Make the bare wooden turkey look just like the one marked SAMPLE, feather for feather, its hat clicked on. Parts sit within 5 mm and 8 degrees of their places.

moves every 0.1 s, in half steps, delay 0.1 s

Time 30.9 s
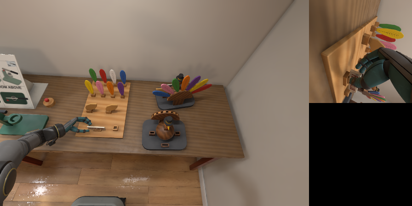C558 R426681325582557497503501600023t513522605i518557605m503557605e416592256

Ri500492500
Ri500492500m500490500
Ri500494500
Ri500496500
Rt500502499m500498499
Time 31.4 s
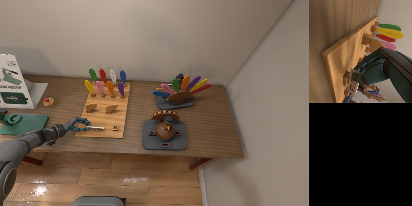C558 R426681325582557497503501600004t513530605i518548606m503547606e416592256

Rt500503499i499496498m501497498
Rt500505498
Rt500506498m501496497
Rt500507498
Rt500508498
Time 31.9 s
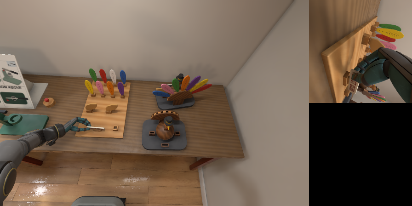C558 R426681325582557497503501600002t513531605i517546605m504545604e416592256

Rm499498500
hold
hold
R500484500
R504468499
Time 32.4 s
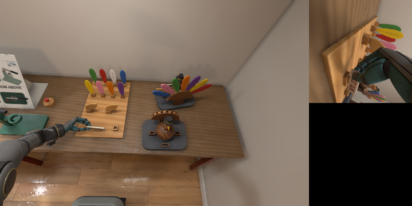C558 R426680325582557497503501600002t513532605i517547605m503546605e416592255

R517452493
R536444485499504498500
R556444478496508498500
R567450473495510496500
R551466479
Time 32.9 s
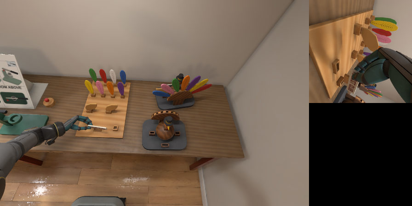C558 R432671322582556495505502600002t513532605i517547605m503546605e418586250

R528482488496504498500
hold
hold
hold
B500499500
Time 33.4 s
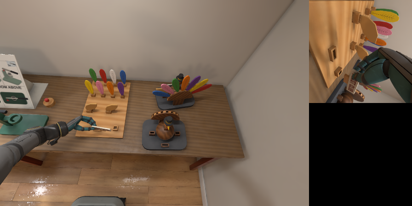C558 R437667320583555491508504600002t513532605i517547605m503546605e419582247

B500491500
B500477499
R507500500 B499462499
B499451499
B500445499
